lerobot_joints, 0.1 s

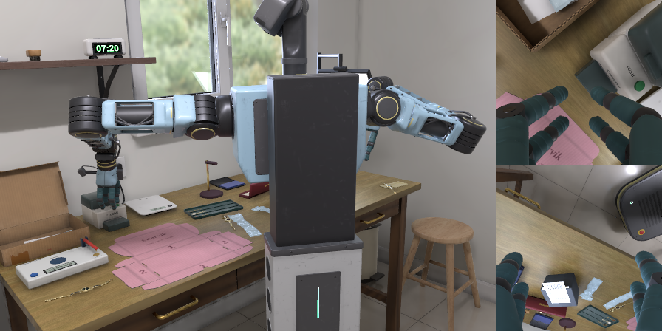R joints -7 70 22 134 -95 101 67, 362 -318 250, 17 14 -98, -87 49 -8, 112, tips 19 -66 131, 19 66 131, -19 66 131, -19 -66 131. L joints 51 98 -73 99 -94 55 0, 403 547 116, 24 7 -97, 97 -9 23, 22, tips 19 19 131, 19 -19 131, -19 -19 131, -19 19 131. Torso joints 691. Base. Camera -1059 274 584, 96 -13 -25, -14 -99 -3
{"right_j1.pos": -7.3, "right_j2.pos": 70.0, "right_j3.pos": 22.5, "right_j4.pos": 134.0, "right_j5.pos": -94.6, "right_j6.pos": 101.2, "right_j7.pos": 67.0, "right_grip.pos": 100, "right_thumb_x.pos": 18.6, "right_thumb_y.pos": -66.0, "right_thumb_z.pos": 131.1, "right_index_x.pos": 18.6, "right_index_y.pos": 66.0, "right_index_z.pos": 131.1, "right_middle_x.pos": -18.6, "right_middle_y.pos": 66.0, "right_middle_z.pos": 131.1, "right_ring_x.pos": -18.6, "right_ring_y.pos": -65.9, "right_ring_z.pos": 131.1, "left_j1.pos": 50.8, "left_j2.pos": 98.0, "left_j3.pos": -72.6, "left_j4.pos": 99.4, "left_j5.pos": -93.9, "left_j6.pos": 54.5, "left_j7.pos": -0.1, "left_grip.pos": 20, "left_thumb_x.pos": 18.7, "left_thumb_y.pos": 19.1, "left_thumb_z.pos": 131.2, "left_index_x.pos": 18.6, "left_index_y.pos": -19.2, "left_index_z.pos": 130.9, "left_middle_x.pos": -18.6, "left_middle_y.pos": -19.0, "left_middle_z.pos": 131.2, "left_ring_x.pos": -18.6, "left_ring_y.pos": 19.0, "left_ring_z.pos": 131.0, "t1.pos": 691.1, "forward.pos": 0.0, "left.pos": 0.0, "turn_left.pos": 0.0}

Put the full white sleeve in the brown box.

{"right_j1.pos": -7.3, "right_j2.pos": 69.9, "right_j3.pos": 22.5, "right_j4.pos": 134.0, "right_j5.pos": -94.6, "right_j6.pos": 101.3, "right_j7.pos": 67.0, "right_grip.pos": 100, "right_thumb_x.pos": 18.6, "right_thumb_y.pos": -65.8, "right_thumb_z.pos": 131.2, "right_index_x.pos": 18.6, "right_index_y.pos": 65.7, "right_index_z.pos": 131.2, "right_middle_x.pos": -18.6, "right_middle_y.pos": 65.7, "right_middle_z.pos": 131.2, "right_ring_x.pos": -18.6, "right_ring_y.pos": -65.7, "right_ring_z.pos": 131.2, "left_j1.pos": 51.1, "left_j2.pos": 91.6, "left_j3.pos": -68.9, "left_j4.pos": 107.2, "left_j5.pos": -99.8, "left_j6.pos": 62.2, "left_j7.pos": -0.5, "left_grip.pos": 20, "left_thumb_x.pos": 18.7, "left_thumb_y.pos": 19.1, "left_thumb_z.pos": 131.2, "left_index_x.pos": 18.6, "left_index_y.pos": -19.5, "left_index_z.pos": 131.0, "left_middle_x.pos": -18.6, "left_middle_y.pos": -19.4, "left_middle_z.pos": 131.2, "left_ring_x.pos": -18.6, "left_ring_y.pos": 19.3, "left_ring_z.pos": 131.1, "t1.pos": 691.1, "forward.pos": 0.0, "left.pos": 0.0, "turn_left.pos": 0.0}
